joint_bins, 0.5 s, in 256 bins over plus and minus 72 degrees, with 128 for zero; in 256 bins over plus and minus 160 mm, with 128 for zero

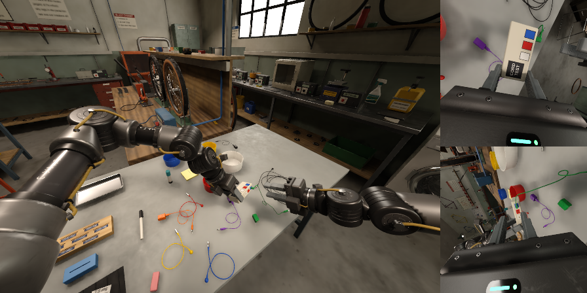R joints 95 49 -118 127 -1 -18 -5, 514 -90 172, 46 78 -42, -21 -37 -91, 30. L joints 99 26 -104 113 -46 -1 -29, 497 30 128, 10 -51 -85, -45 -79 42, 49. Torso joints 737. Base. Camera 137 16 601, 81 16 -56, 19 -98 0

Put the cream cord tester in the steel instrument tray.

134 142 127 137 123 134 128 69 144 133 133 133 122 139 133 91 129 128 128 128
